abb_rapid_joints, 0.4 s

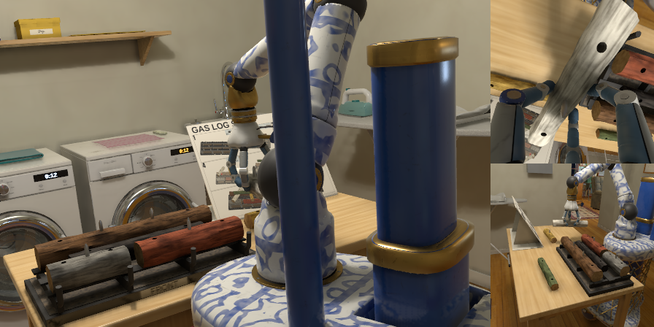R joints -76 -32 -99 118 -36 62 -63, 349 -235 150, 0 -1 -100, 53 85 0, 50, tips 0 -38 147, 25 17 145, -25 17 145. Torso joints 483. Base. Camera -459 715 452, 64 -74 -20, -77 -64 -9
MoveAbsJ [-76.5,-31.6,-98.9,117.7,-36.2,62.1,-63.3], vmax, fine, tool0;
g_MoveTo 50.1;
Set_thumb [0.0,-38.3,146.8];
Set_index [25.4,16.8,145.0];
Set_middle [-25.2,16.9,145.1];
Set_torso [482.6];
Set_base [0.0,0.0,0.0];

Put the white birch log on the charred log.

MoveAbsJ [-86.4,-25.5,-95.4,120.3,-29.4,60.6,-48.6], vmax, fine, tool0;
g_MoveTo 35.2;
Set_thumb [0.0,-27.3,144.2];
Set_index [23.5,9.8,144.0];
Set_middle [-22.7,9.2,143.6];
Set_base [0.1,0.0,0.0];
